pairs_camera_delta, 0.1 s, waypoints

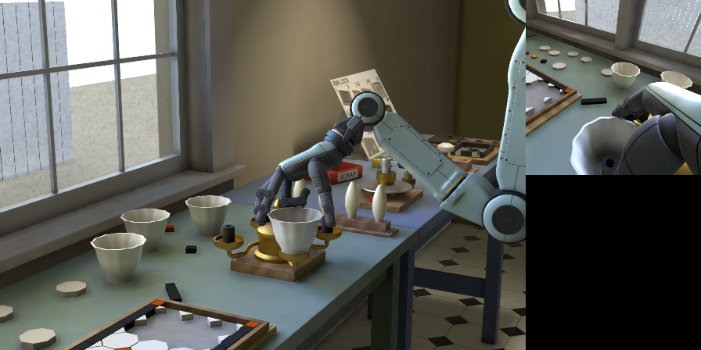R 64 84 1545, -10 96 -25, -97 -4 22, 115, tips 20 -12 147, 31 126 149, 8 126 150, -13 48 81. Base. Camera 1377, 0 -97 -23

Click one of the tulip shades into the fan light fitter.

position x=+0 y=-2 z=-1 rotation rx=+0.3 ry=+0.1 rz=+0.3 thumb thumb_x=+0 thumb_y=+0 thumb_z=+0 index index_x=+0 index_y=+0 index_z=+0 middle middle_x=+0 middle_y=+0 middle_z=+0 ring ring_x=+0 ring_y=+1 ring_z=+0 | base forward=+0 left=+0 turn_left=+0.0
